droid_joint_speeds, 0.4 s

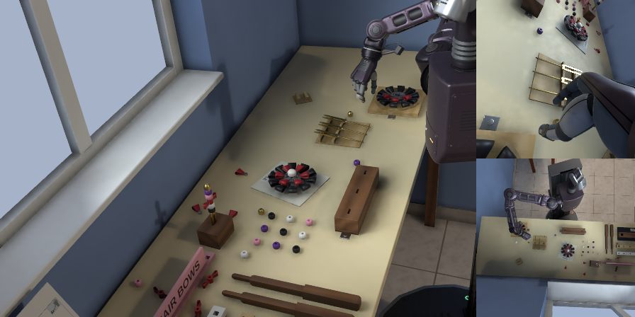R joints 67 123 -90 113 123 -54 -70, 210 -452 85, -11 -11 -99, 70 70 -15, 23, tips 13 15 105, 12 65 106, 5 36 62, -9 34 55, -18 33 49. Torso joints 627. Base. Camera 414 1237 1021, 12 -82 -55, -99 -5 -13

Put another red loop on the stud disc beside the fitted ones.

[-0.13, -0.56, 0.36, 0.04, -0.27, 0.08, 0.60, 0.72, 0.000, 0.000, 0.000, 0.000, 0.000, 0.000, 0.000, 0.000, 0.000, 0.000, 0.000, 0.000, 0.000, 0.000, 0.000, 0.000, 0.000, 0.000, 0.000]
